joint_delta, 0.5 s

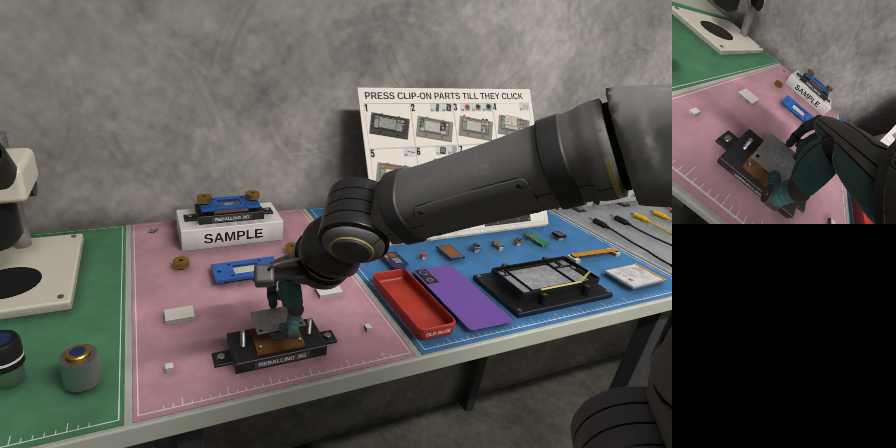R joints -23 -9 -13 130 -37 29 68, 446 35 45, 7 14 -99, 89 -45 0, 25, tips 13 14 91, 13 65 92, 5 37 56. Torso joints 335. Base. Camera 107 358 407, 57 -70 -43, -75 -65 7

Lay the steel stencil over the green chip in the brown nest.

R506506506511477485525496t500502499i500497499m500500501 B500500500
